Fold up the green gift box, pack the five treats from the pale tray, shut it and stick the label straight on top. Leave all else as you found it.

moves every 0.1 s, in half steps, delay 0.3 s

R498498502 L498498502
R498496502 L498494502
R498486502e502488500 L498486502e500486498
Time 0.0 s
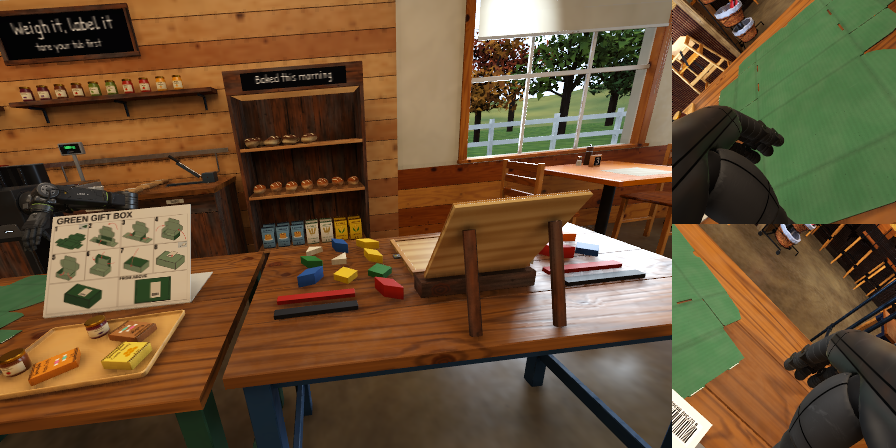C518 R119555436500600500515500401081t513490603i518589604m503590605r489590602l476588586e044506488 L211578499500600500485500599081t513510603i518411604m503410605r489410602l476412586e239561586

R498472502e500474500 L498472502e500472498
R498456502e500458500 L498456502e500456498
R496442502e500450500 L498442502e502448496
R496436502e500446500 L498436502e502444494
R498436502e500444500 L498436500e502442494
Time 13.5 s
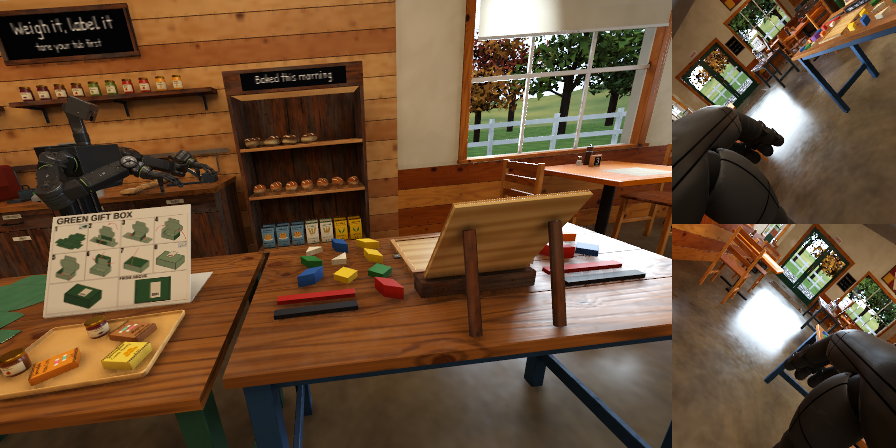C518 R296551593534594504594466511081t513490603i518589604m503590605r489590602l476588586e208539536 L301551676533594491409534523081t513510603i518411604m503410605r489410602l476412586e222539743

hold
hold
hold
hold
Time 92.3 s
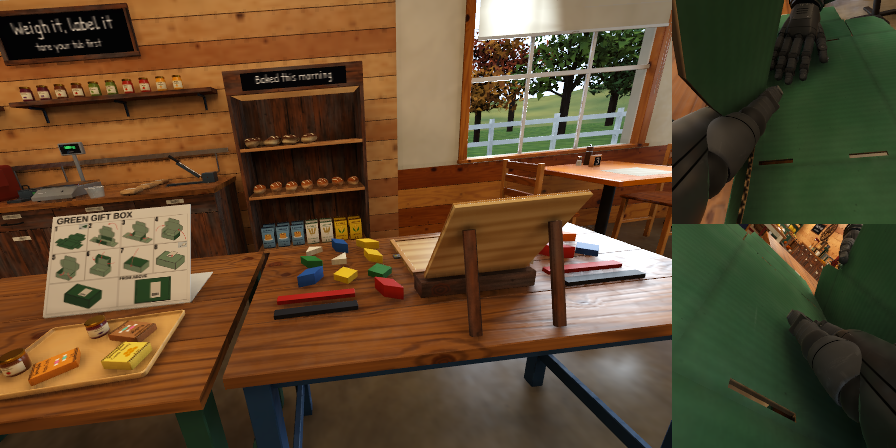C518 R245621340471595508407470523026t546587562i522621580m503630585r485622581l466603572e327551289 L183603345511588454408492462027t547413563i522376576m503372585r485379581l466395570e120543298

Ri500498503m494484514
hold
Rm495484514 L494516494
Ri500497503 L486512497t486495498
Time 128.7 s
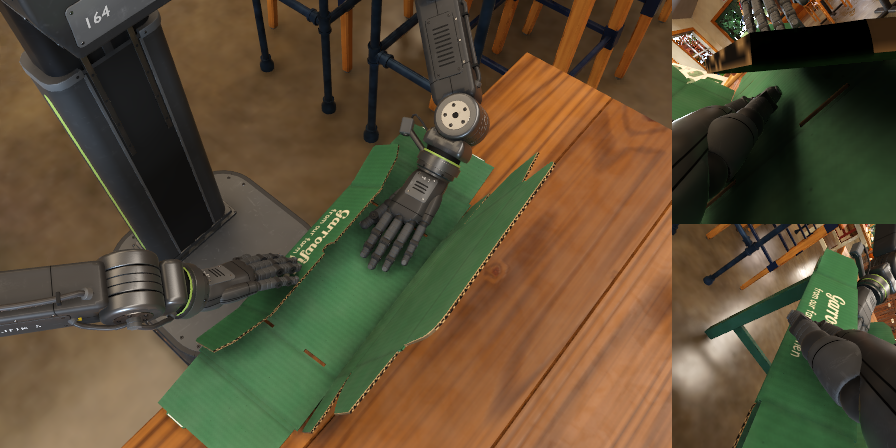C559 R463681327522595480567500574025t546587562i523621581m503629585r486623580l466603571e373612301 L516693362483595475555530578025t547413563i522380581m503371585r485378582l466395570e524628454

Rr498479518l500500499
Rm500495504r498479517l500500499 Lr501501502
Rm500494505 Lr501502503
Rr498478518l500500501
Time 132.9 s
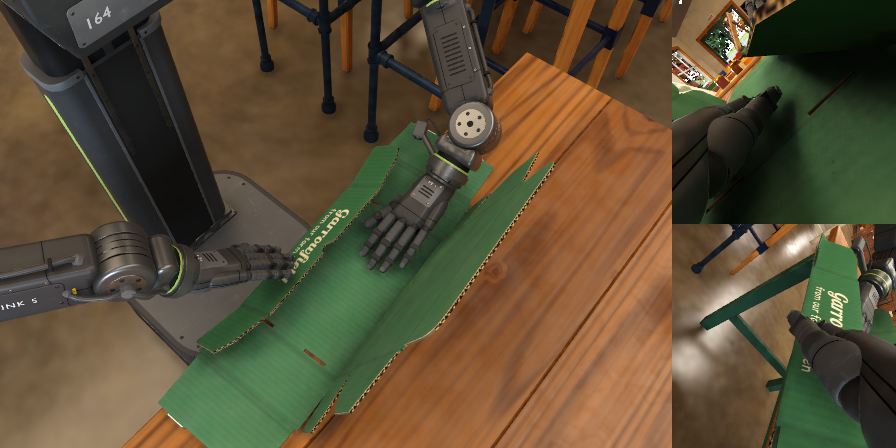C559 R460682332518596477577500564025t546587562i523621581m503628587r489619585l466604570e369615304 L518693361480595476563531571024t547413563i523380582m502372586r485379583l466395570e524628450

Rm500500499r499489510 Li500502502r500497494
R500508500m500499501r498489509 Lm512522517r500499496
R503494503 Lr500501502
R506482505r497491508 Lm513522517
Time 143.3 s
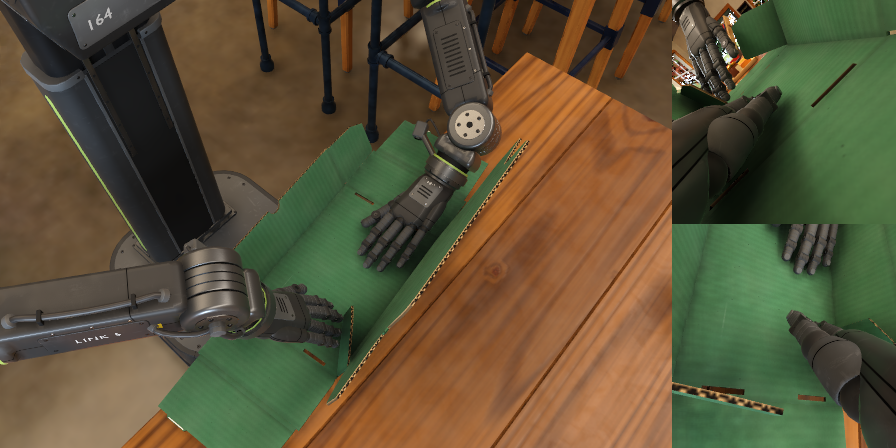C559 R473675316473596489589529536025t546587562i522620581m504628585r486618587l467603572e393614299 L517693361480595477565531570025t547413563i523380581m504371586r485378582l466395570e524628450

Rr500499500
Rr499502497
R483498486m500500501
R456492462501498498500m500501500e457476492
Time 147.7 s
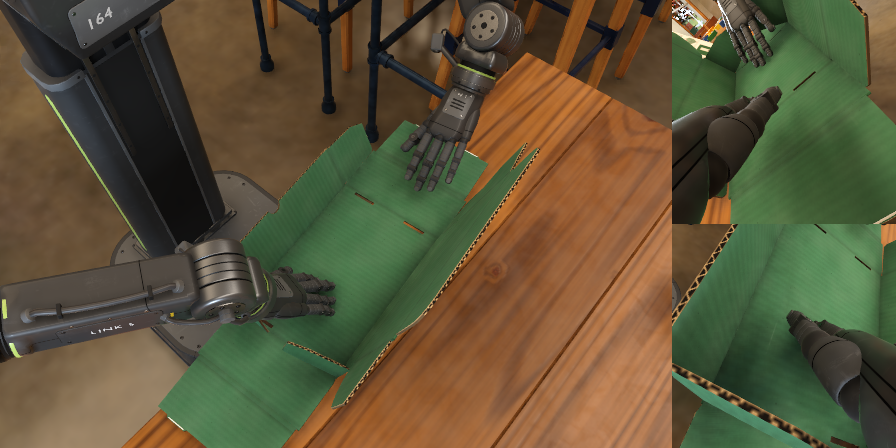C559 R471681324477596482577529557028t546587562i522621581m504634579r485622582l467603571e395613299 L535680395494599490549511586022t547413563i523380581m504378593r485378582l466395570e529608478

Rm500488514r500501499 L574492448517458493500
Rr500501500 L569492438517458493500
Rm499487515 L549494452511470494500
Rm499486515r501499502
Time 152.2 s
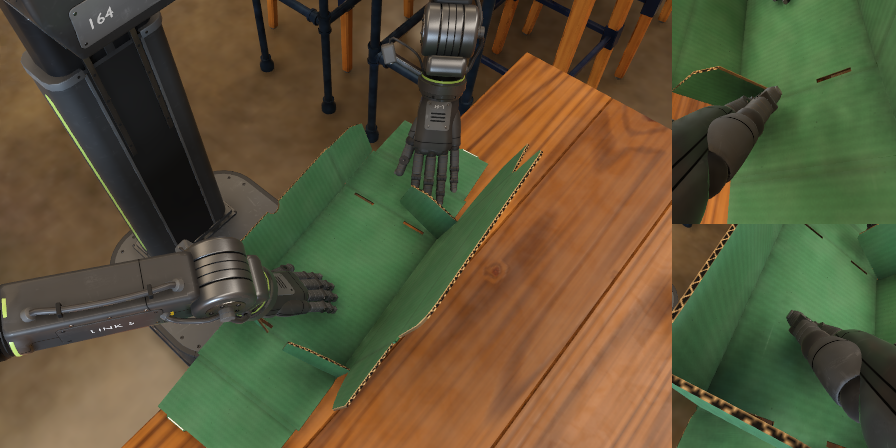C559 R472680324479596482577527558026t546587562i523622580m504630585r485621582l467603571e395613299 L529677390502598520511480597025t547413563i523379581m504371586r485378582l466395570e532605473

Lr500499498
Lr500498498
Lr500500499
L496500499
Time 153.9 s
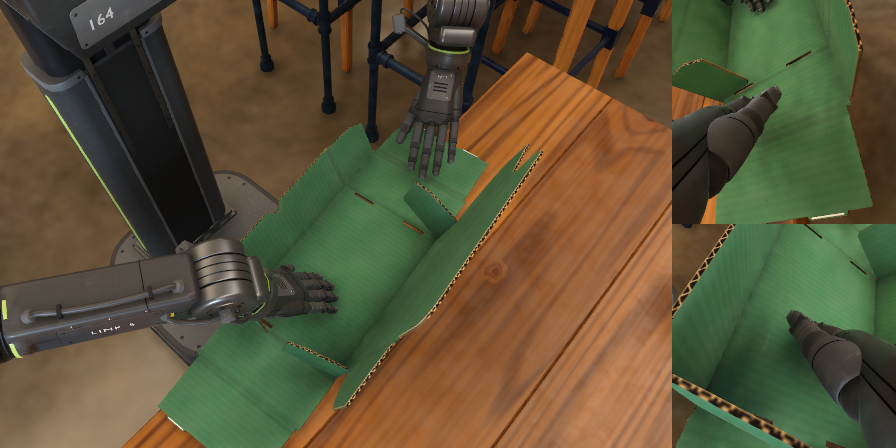C559 R472680324479596483577527558026t546587562i523622580m504629585r485621582l467603571e395613299 L529676405504599514525485596025t547413563i523379581m504371586r485379582l466395570e527598487

L395520515497516503500
Rm501473520 L423522470499510502500
L458520445
L504512434502504501500
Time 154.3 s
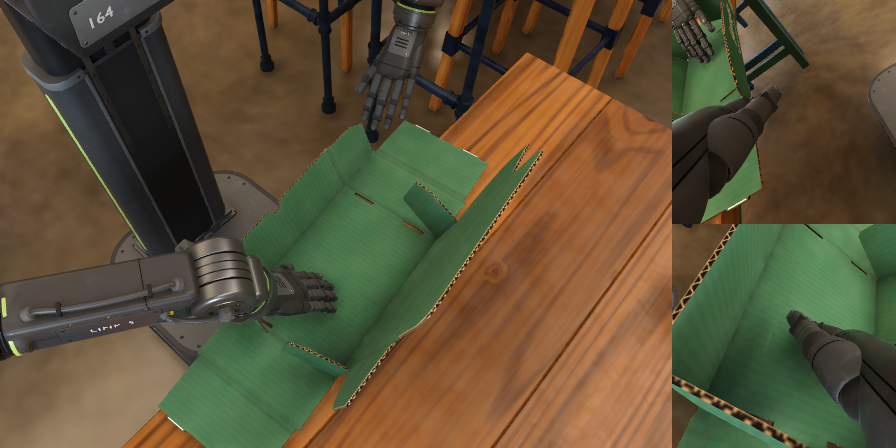C559 R472680324479596482577527558026t546587562i523622580m503629585r485621582l467603571e395613299 L515677425505600508545490589025t547413563i523379581m504371586r485379582l466395570e519588500

L538502432502504501500
L556492429504506498500e533528444
L558482423505506497500
Rm501475518 L548474414508506494500
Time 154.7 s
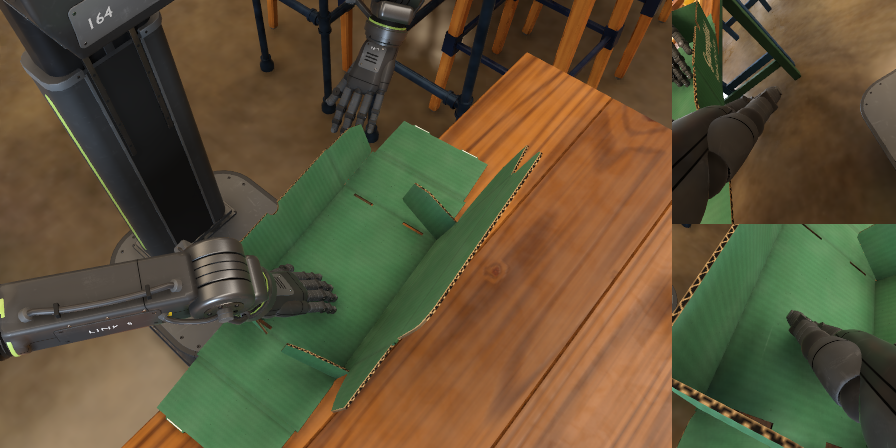C559 R472680324479596483577527558025t546587562i523622580m503628586r485621582l467603571e395613299 L506680418504600508549491587025t547413563i523379581m504371586r485379582l466395570e522595496

L534468408511506491500r499499499
L514470404512506489500
Rm501476518 L499476404512506489500r498498498
L476486411512506492500r499499499
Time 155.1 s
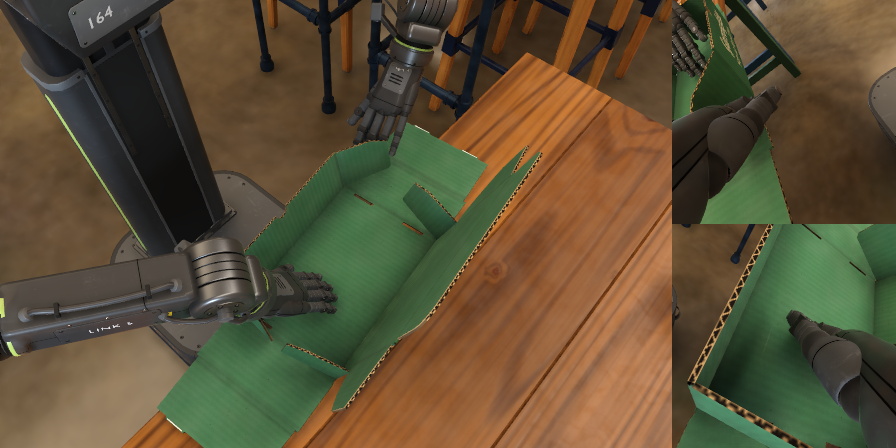C559 R472680324479596483577527558025t546587562i523622580m503628587r485621582l467603571e395613299 L515679407506599511552488585025t547413563i523379581m504371586r487379583l466395570e527600486

L460496421509504492500m498499498
Rm500477518 L447506436
L444512452r500501500
Rm500477518 L457510471m500499500
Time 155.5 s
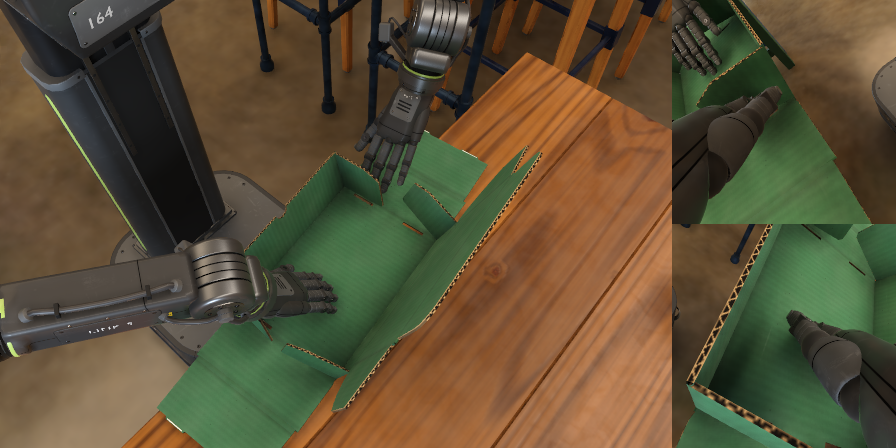C559 R472680324479596483577527558025t546587562i523622580m504628587r485621582l467603571e395613299 L517675391511598518554479581024t547413563i523379581m505372587r485377581l466395570e533605471

Li500499499
hold
Rm501477518
Lr500500501
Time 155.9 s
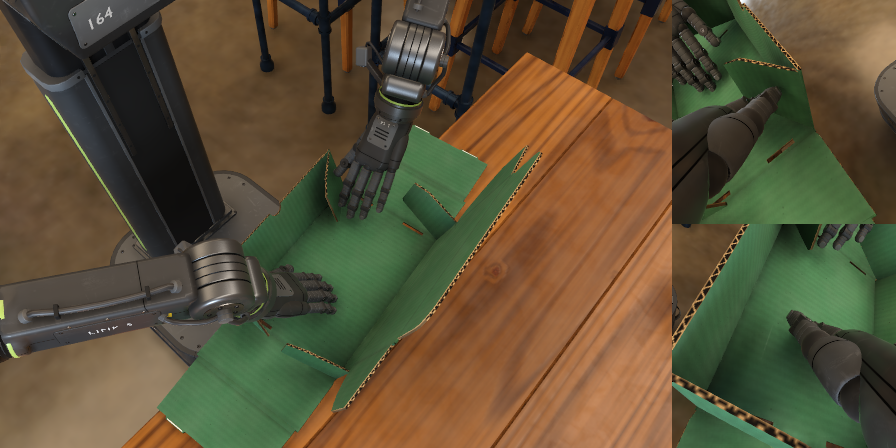C559 R472680324479596483577527558026t546587562i523622580m504629586r485621582l467603571e395613299 L509676382513597520554476581025t546413563i522380582m503371585r485379582l466395570e533610461

hold
hold
hold
hold
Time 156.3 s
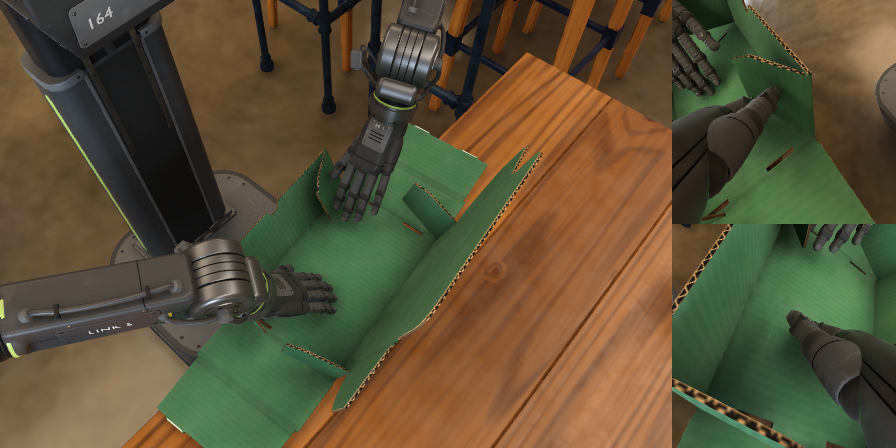C559 R472680324479596483577527558026t546587562i523622580m504629586r485621582l467603571e395613299 L508676382513597519554476581025t546413563i522379581m503371586r485378582l466395570e533610460

Rm500477517 L503500503t501500499
L527492521500500500500
L553486546499500502500
L561490573495498503500
L552498593490496505500t499500501
Rm500476518 L535506591490494505500
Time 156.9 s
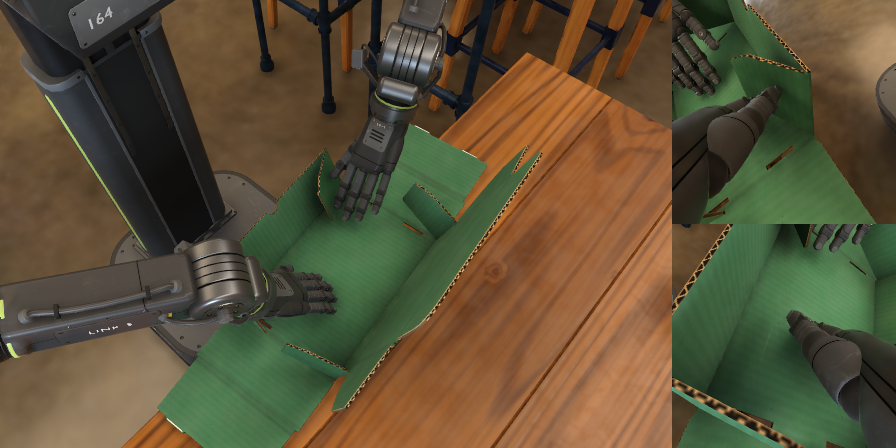C559 R472680324479596483577527558026t546587562i523622580m504628586r485621582l467603571e395613299 L509676383513597519554476581025t547413562i522379581m503371586r485379582l466395570e533610461

L523508578492496506500
Rm501476518 L511506549
hold
hold
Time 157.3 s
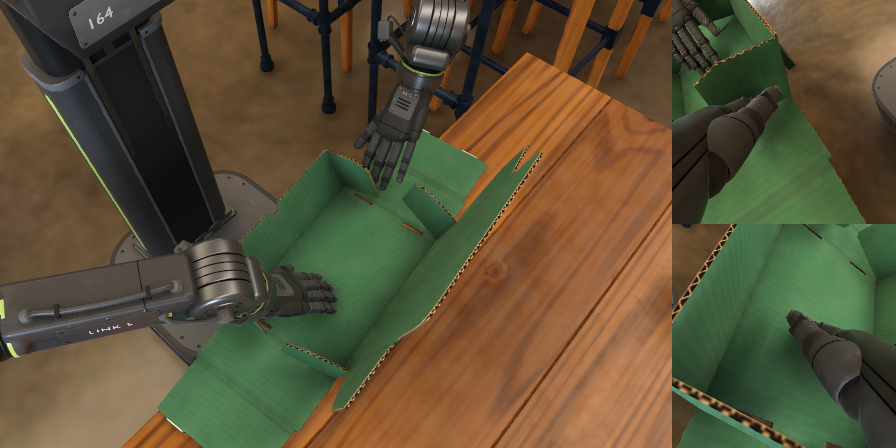C559 R472680324479596483577527558025t546587562i523622580m503628586r485621582l467603571e395613299 L518675396511598515553481582025t547413563i522379581m503371586r485379582l466395570e531604477

hold
hold
L461506530486502501500
L423512558472506502500
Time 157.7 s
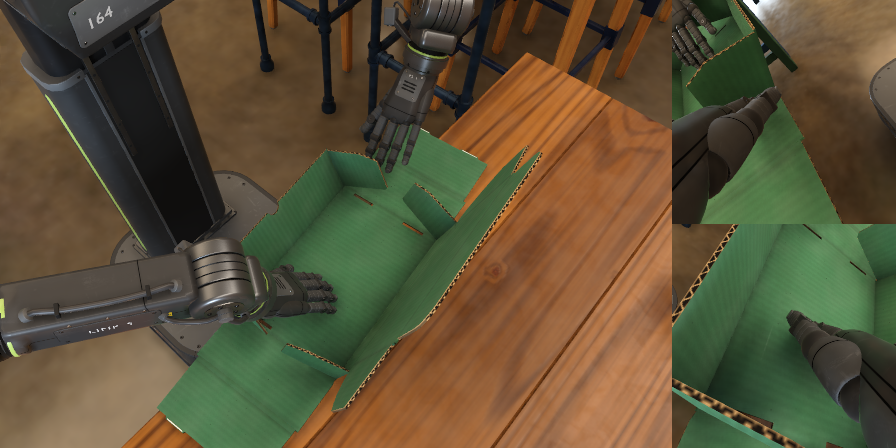C559 R472680324479596483577527558025t546587562i523622580m504628586r485621582l467603571e395613299 L519676402509599513553484583025t546413563i522379581m503371586r485379582l466395570e529601483

L392516570462508504500
Rm500477519 L384518555461510503500
L383520510465508504500
Rm501478518 L385522465472508505500
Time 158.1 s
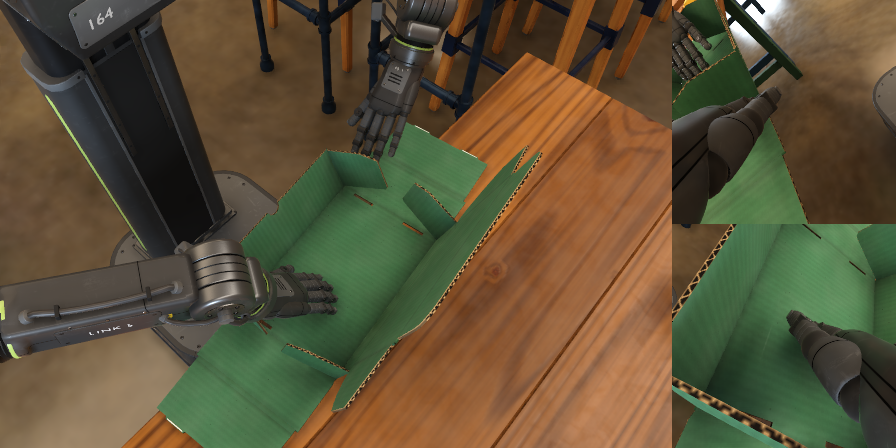C559 R472680324479596483577527558025t546587562i523622580m504628586r485621582l467603571e395613299 L512677408508600504555492583025t546413563i522379581m503371586r485379582l466395570e526599488

L397516430480506504500
Rm501479517 L415508418485504503500e506582447
L446496425
Rm501479517 L476488439
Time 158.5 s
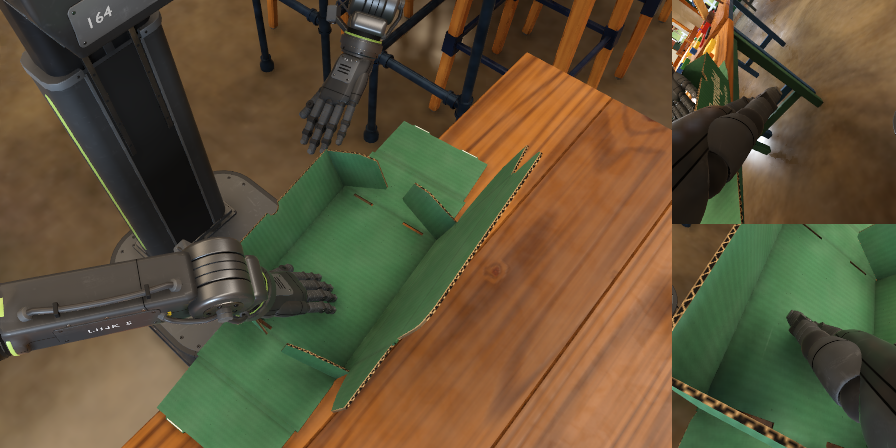C559 R472680324479596483577527558026t546587562i523622580m503629586r485621582l467603571e395613299 L493681408506599485559509581025t546413563i522379581m503371586r485379582l466395570e522599494

L501478456
L515474468
L522472477
L523476480
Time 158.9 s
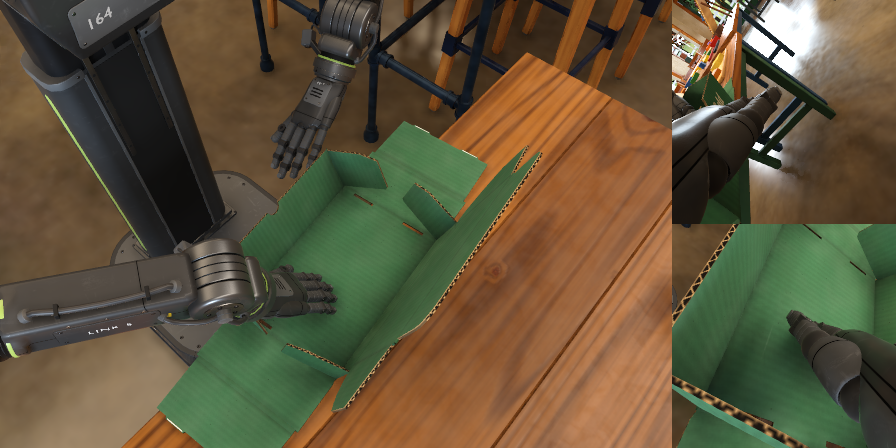C559 R472680324479596483577527558026t546587562i523622580m504629586r485621582l467603571e395613299 L485680396505598480559513579025t546413563i522379581m503371586r485379582l466395570e523611486

Rm501479516 Ll500501501
Rm501480516 L505496494
Rm500479517 L495504503
L488508508
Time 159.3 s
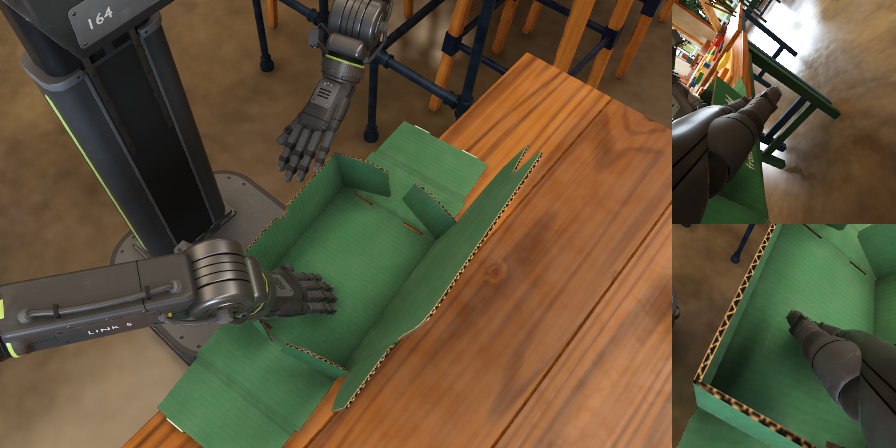C559 R472680324479596483577527558026t546587562i523622580m504629586r485621582l467603571e395613299 L489676392505598479559513579025t546413563i522379581m503371586r485379582l467396570e525610483

L484512510l499501500
L484516513
L491516516
L504512522
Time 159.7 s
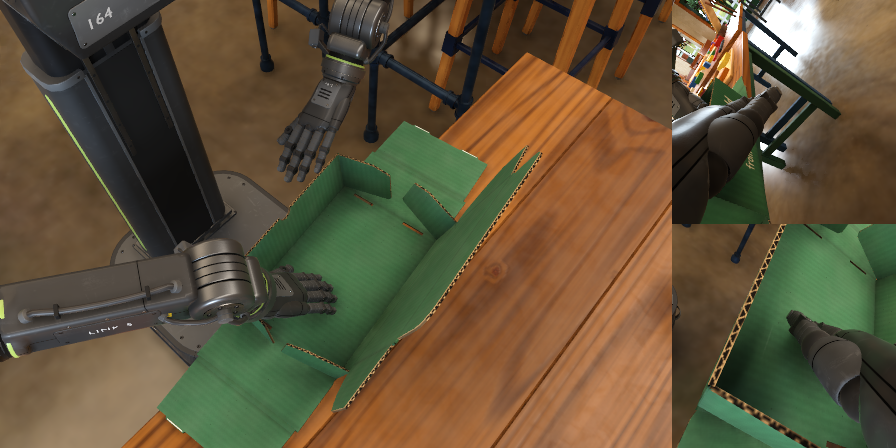C559 R472680324479596483577527558026t546587562i523622580m504629585r485621582l467603571e395613299 L488677392505598479559513579025t546413563i522379581m503371586r485379582l467397571e525610483

Rm501478517 L529506533l501500501
L550502543
L565498553503500500500l500499500
L568496562505498497500
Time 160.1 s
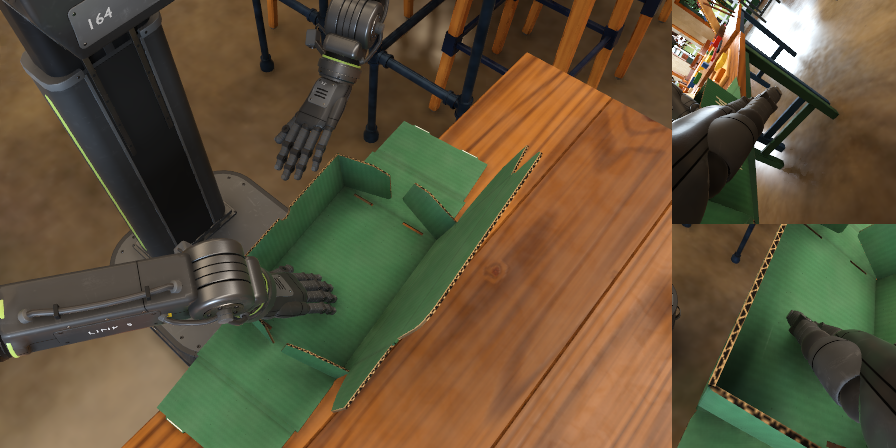C559 R472680324479596483577527558026t546587562i523622580m504629585r485621582l467603571e395613299 L487679396506598479559513579025t546413563i522379581m503371586r485379582l466397571e524610485

R494510498m500478517 L570496581515494492500
R497506500 L567496600522492487500
R502498504m500478518 L565498614528492482500
R503492505m500479517 L562504615531492482500
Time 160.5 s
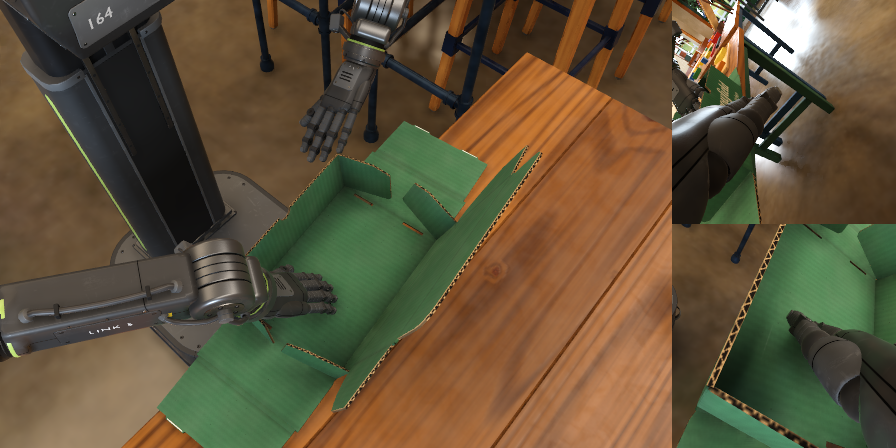C559 R472680324479596483577527558026t546587562i523622580m504629586r485621582l467603571e395613299 L498679405506598481559512580025t546413563i522379581m503371586r485379582l466396571e524601490

R502494504m500481515 L558520589526492485500
Rm501482513 L551536560519494490500
Rm501487509 L546546526
Rm501488508 L540544506
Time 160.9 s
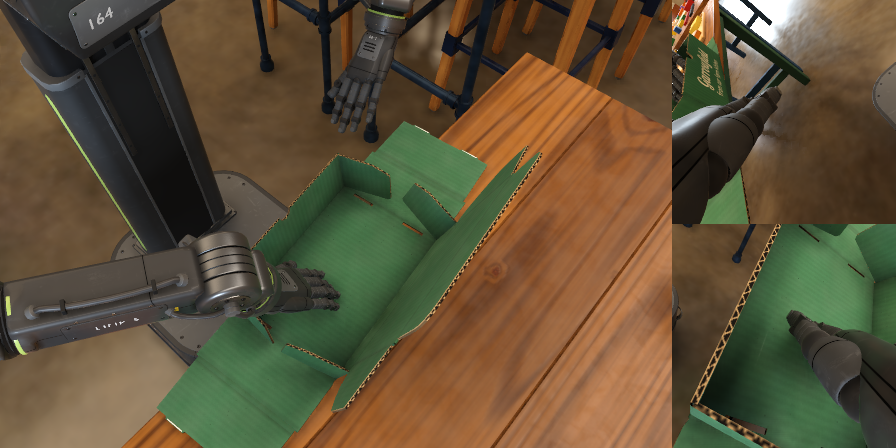C559 R473678325478596482577529558023t546587562i523622580m504623592r485621582l467603571e397613299 L509679424516599496556495583025t546413563i522379581m503371586r485379582l466396571e519590500

Rm501490507 L535530490
L531514482
Rm500491506 L531504476
Rm500492506 L529500475
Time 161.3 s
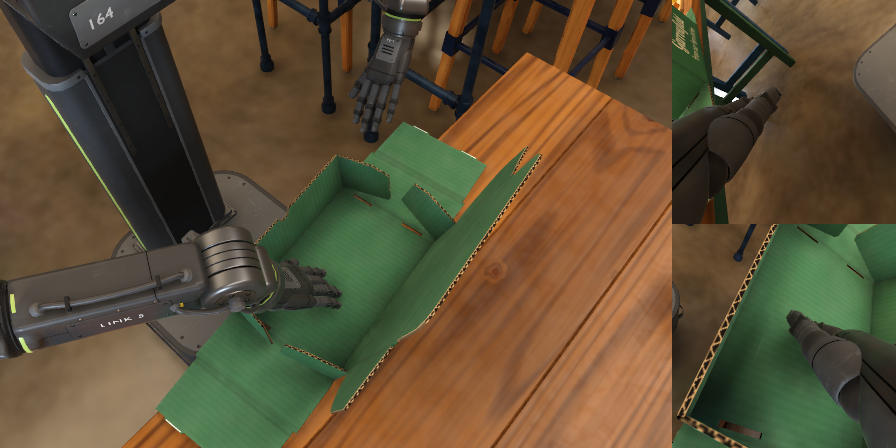C559 R474678325476595481576530557022t546587562i523622580m504621593r485621582l467603571e398613299 L517686429518598502554488583025t546413563i522379581m503371586r485379582l466396571e519590500

Rm500493505 L529498475
Rm501494505 L529498475r500500499
L532498475r499499499
Rm502496504 L528500477
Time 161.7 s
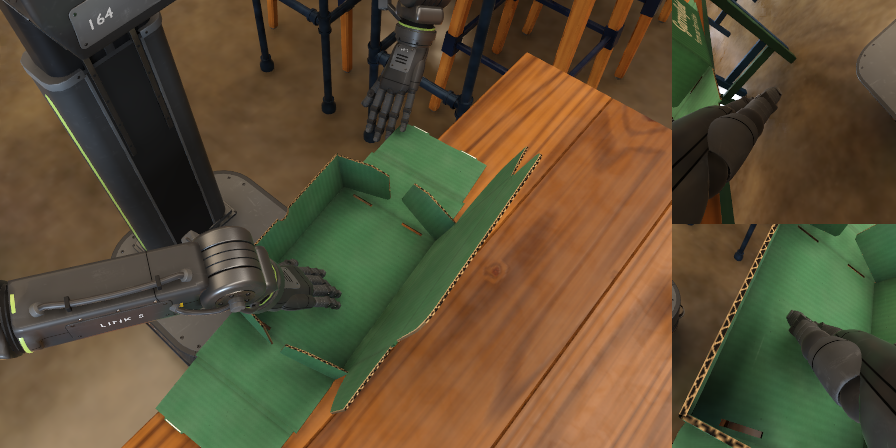C559 R473678325476595481576530557022t546587562i523622580m503622593r485621582l467603571e398613299 L522688425518598503554488583025t546413563i522379581m503371586r486379582l466396571e521593498

Rm503497503 L520498483r498499499
Rm503498502 Lr497499498
Rm504500500
Rm504500500 Lr497499499
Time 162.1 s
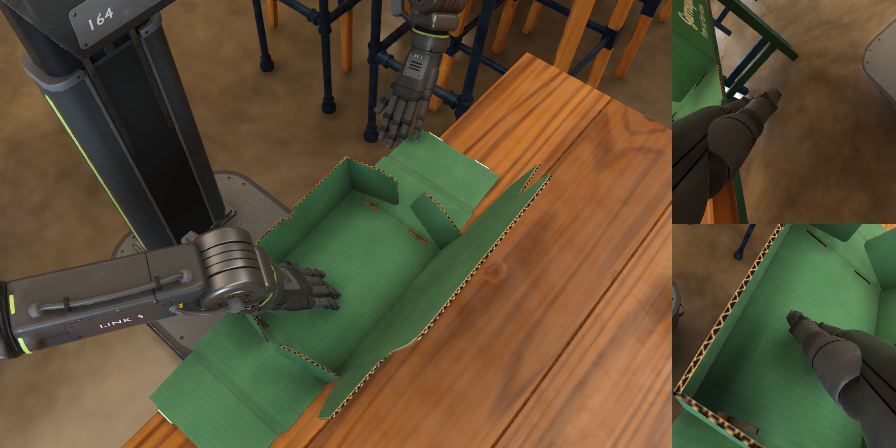C559 R473678325476595481576531557023t546587562i523622580m502623592r485621582l467603571e398613299 L527688421518598503554488583025t546413563i522379581m503371586r487378582l466396571e523595495

Rm504500500
hold
Rm504500500
Rm504500500 L499500502r499502501
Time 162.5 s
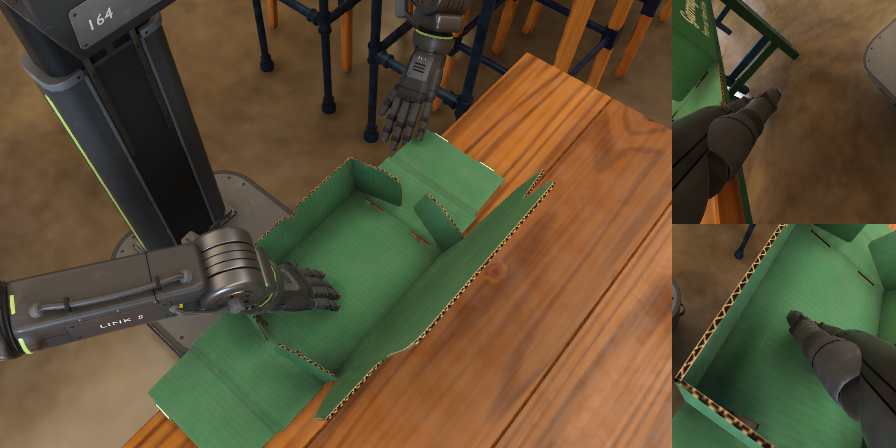C559 R473678325476595481576531557024t546587562i523622580m502625590r485621582l467603571e398613299 L528687421519598503554488583025t546413563i522379581m503371586r485378581l466396571e523595494

Rm504501499 L500500503
Rm504501499 Lr499500499
Rm503502499 Lr500499499
Rm502501499 Lr501499499
Rm502501499
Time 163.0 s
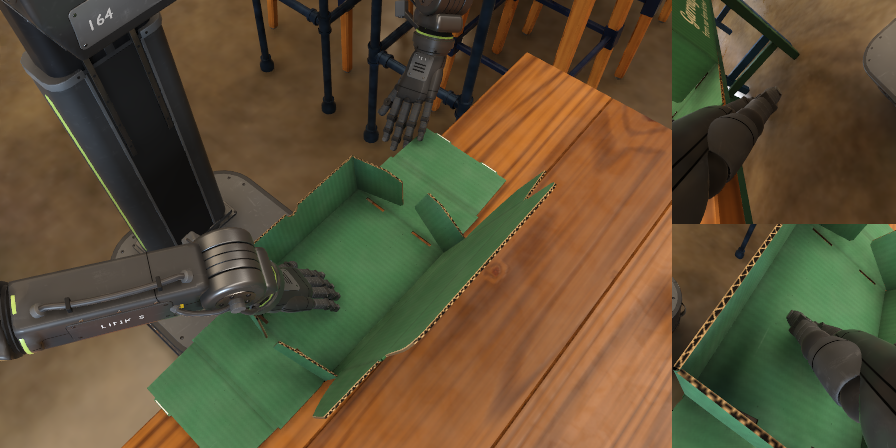C559 R473678325475595481576531557025t546587562i523622580m505627588r485621582l467603571e398613299 L528688421519598503554488583025t546413563i522379581m503371586r484380583l466396571e523595494

Rm501501499
Rm500501499
R496504499m499501499 L490502512499498502500
R493508496m499499501 L477504533496496505500
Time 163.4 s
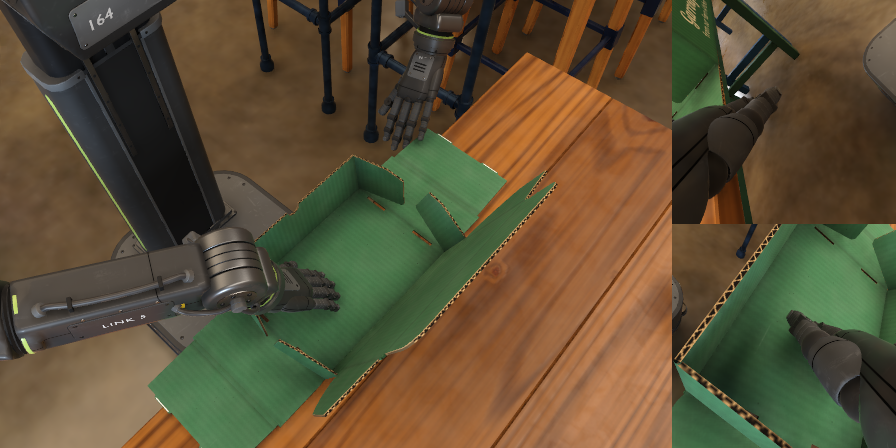C559 R473679325475595481576532557026t546587562i523622580m506629586r485621582l467603571e398613299 L528688421519598503554488583025t546413563i522379581m503371586r485379582l466396571e523595494

R490514494m499499501 L468514549492490512500
R487518494m498499501 L473528550486482522500
R490518494 L485542542481476531500
R491516495m498496505 L497550531478472534500
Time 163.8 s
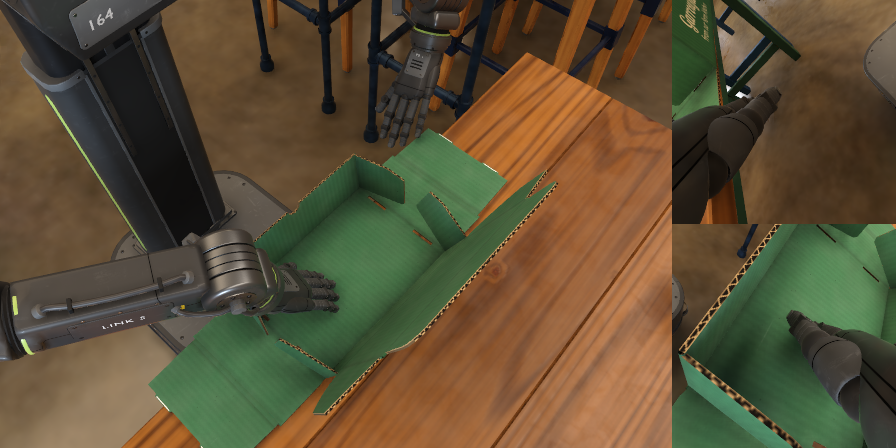C559 R473679324475595481576532557027t546587562i523622580m506632583r485621582l467603571e398613299 L526688424517599502553490584025t546413563i522379581m503371586r485378581l466396571e522594495

Rm498496506r500499501 L516542512478474529500
Ri500499501m498494507 L536522486484482518500
Rm498493509r500499502 L540486469
Ri500499501m498491511 L532448466
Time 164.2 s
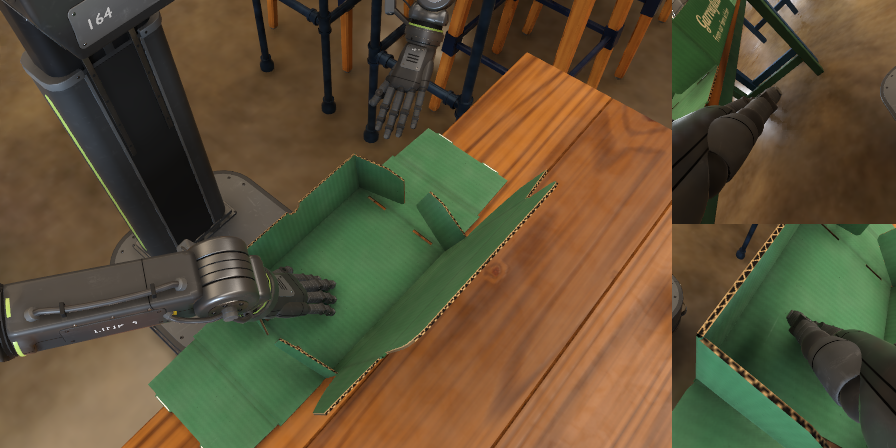C559 R471681324476595481576530557029t546587562i523622579m505635577r485623580l467603571e396613299 L523695430500600493542507591025t546413563i522379581m503371586r485378581l466396571e520595498

Ri500499501m498488514r500498503 L519416469500502500500
Ri500498502m497487515r500498502 L512400468500504500500
Ri500497503m497487515r500499501 L514396456500510500500
Rm498486515r500499501 L518402442500516500500r499499500
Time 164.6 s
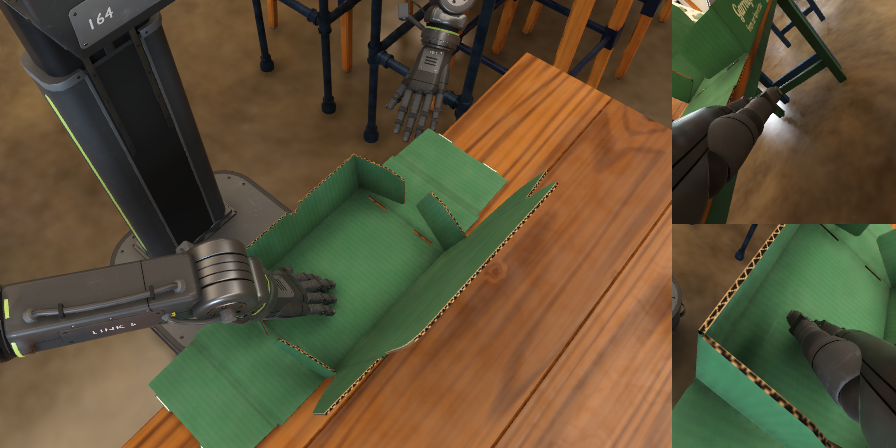C559 R472681324477596482576529558029t546587562i523622579m505635578r485623581l467603571e396613299 L529692426495599487536514592025t546413563i522379581m503371586r485379582l466396571e521598496

Ri500498502m498486516r501499502 L521412426500522500500
Ri500498502m499485516 L522420416500526500500e531510458
Rm499485516r501499501 L517428407500526500500
Ri500499501m499484517r501497503 L513432403500526500500
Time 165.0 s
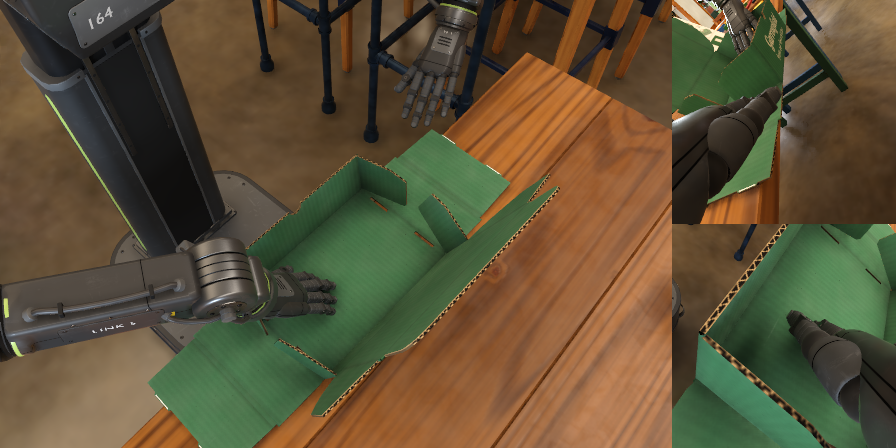C559 R472681324477596482576529558027t546587562i522620581m503633579r484622582l467603571e396614299 L532676419495599487542514590025t546413563i522379581m503371586r485378581l466396571e521592498

Rm499483517r501500500 L494440403500524500500
R493510496m499483517 L473448408500518500500
Ri500501499r501501498 L457460421500512500500
Rr501501498 L451470434
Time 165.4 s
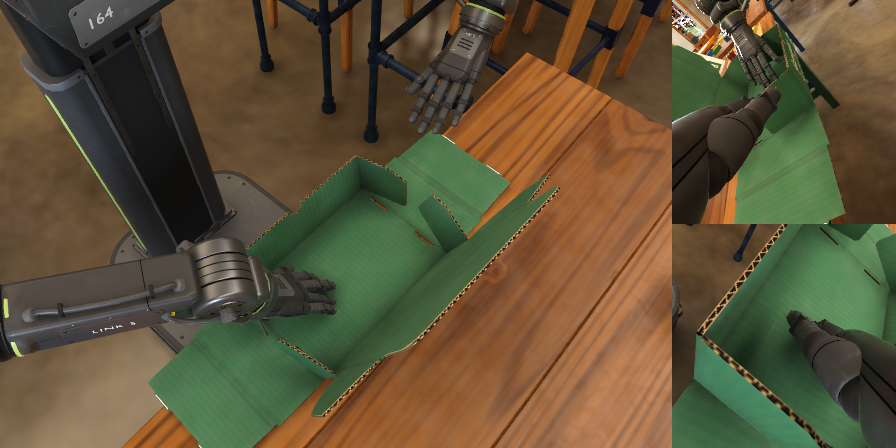C559 R472680324478596482576528558026t546587562i522619582m504632581r485620584l467603571e396613299 L535664404492599488555514582025t546413563i522379581m503371586r485378582l466396571e526594490

Ri500501499m499482517r501501497 L460482455
Rr501501497 L475490473
Rm499481518r501501496
hold
